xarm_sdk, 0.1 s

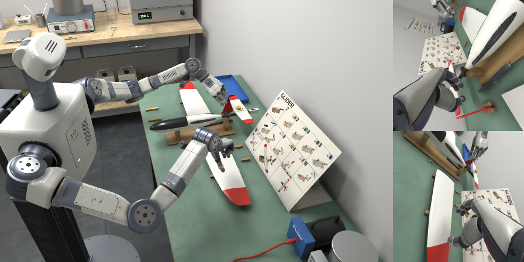R 615 122 118, 34 -6 -94, 15 99 -1, 64, tips 15 7 125, 23 86 125, 6 86 125, -10 40 66, -21 39 60. L 590 539 128, 52 26 -82, -50 87 -4, 19, tips 15 -31 124, 24 -65 126, 6 -64 125, -10 -41 66, -21 -39 59. Base. Camera 600 -806 1000, -8 78 -62, 100 9 -1
right.set_servo_cartesian([615.4, 122.2, 118.1, -179.4, 20.1, 171.7])
right.set_gripper_position(564)
right.move_thumb(15.1, 7.3, 124.5)
right.move_index(23.5, 86.1, 125.4)
right.move_middle(6.1, 85.8, 125.0)
right.move_ring(-9.7, 40.0, 65.7)
right.move_little(-21.4, 39.0, 59.8)
left.set_servo_cartesian([589.7, 538.7, 128.0, -177.4, 35.3, -148.5])
left.set_gripper_position(165)
left.move_thumb(15.1, -30.6, 123.7)
left.move_index(23.7, -64.5, 125.7)
left.move_middle(6.2, -63.9, 124.8)
left.move_ring(-9.5, -40.6, 65.7)
left.move_little(-21.1, -39.2, 59.3)
base.move(0.0, 0.0, 0.0)

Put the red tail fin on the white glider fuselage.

right.set_servo_cartesian([615.8, 122.1, 117.7, -179.4, 20.1, 171.7])
right.move_thumb(15.2, 7.1, 124.5)
right.move_index(23.4, 86.0, 125.3)
right.move_ring(-9.8, 39.6, 65.5)
right.move_little(-21.0, 39.0, 59.0)
left.set_servo_cartesian([583.6, 561.0, 98.5, -176.1, 43.6, -152.2])
left.set_gripper_position(181)
left.move_thumb(15.1, -29.1, 123.8)
left.move_index(23.9, -64.6, 125.9)
left.move_middle(6.2, -64.5, 125.0)
left.move_ring(-9.5, -40.7, 65.7)
left.move_little(-20.9, -39.1, 59.3)
base.move(-0.1, 0.0, 0.0)
